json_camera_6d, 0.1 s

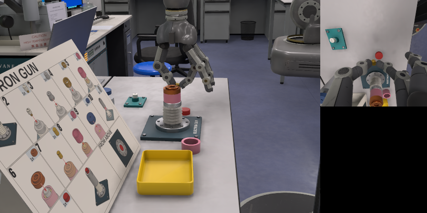R 49 -74 1157, 2 94 34, 97 7 -25, 10, tips 0 -16 175, 30 94 176, 0 17 177, -30 97 176. Camera 427, -2 -94 -34
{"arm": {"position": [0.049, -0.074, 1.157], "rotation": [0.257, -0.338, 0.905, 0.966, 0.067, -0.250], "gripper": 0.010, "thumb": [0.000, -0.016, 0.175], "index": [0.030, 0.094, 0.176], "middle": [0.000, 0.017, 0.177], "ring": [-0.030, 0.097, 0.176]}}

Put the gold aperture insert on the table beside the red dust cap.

{"arm": {"position": [0.053, -0.050, 1.193], "rotation": [0.258, -0.340, 0.904, 0.966, 0.065, -0.251], "gripper": 0.000, "thumb": [0.000, -0.013, 0.174], "index": [0.030, 0.094, 0.176], "middle": [0.000, 0.011, 0.175], "ring": [-0.030, 0.096, 0.176]}}
